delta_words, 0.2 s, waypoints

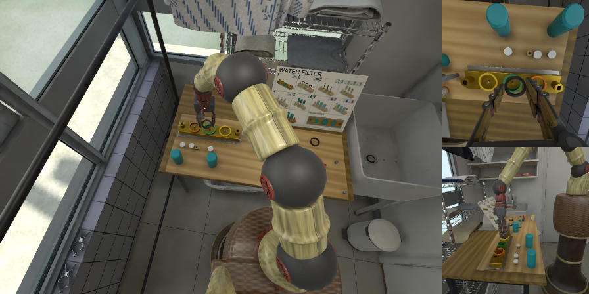R -71 918 592, 0 100 -1, -100 0 5, 50. Base. Camera 1070, 0 90 44, 100 0 0

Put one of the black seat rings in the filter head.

R left 40 down 10 away 20 tipaway 1 close 9 B501501500
